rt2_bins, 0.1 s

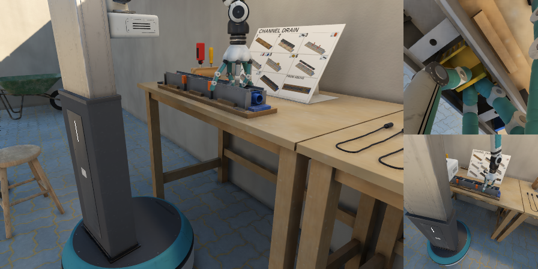R 315 -369 931, -1 -1 -100, -19 -98 1, 9, tips 0 -12 146, 94 -30 144, 8 10 147, -8 10 147, -89 -29 145. Base. Camera -463 -1005 1100, 64 69 -34, 73 -69 -1

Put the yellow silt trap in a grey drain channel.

0 128 128 132 128 128 128 226 128 128 128 133 126 125 128 128 128 128 128 128 122 126 124 128 128 128
